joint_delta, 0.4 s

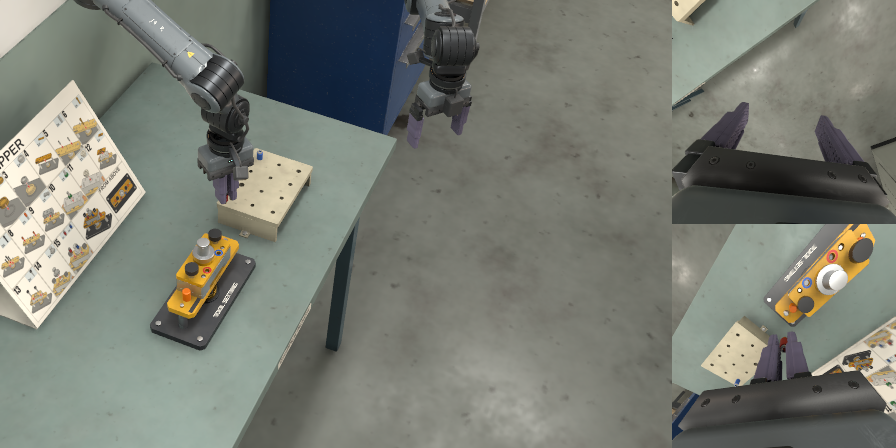R joints 49 63 -75 97 -69 -19 -68, 401 -385 204, 0 0 -100, 9 -100 0, 12. L joints 20 -8 -27 90 6 -111 22, 490 29 293, 0 0 -100, 0 100 0, 94. Torso joints 711. Base. Camera 1588 -898 1461, -58 38 -72, 47 88 8

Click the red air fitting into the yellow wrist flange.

R564432511267474558377488 L500500501500500500500500 B500500500
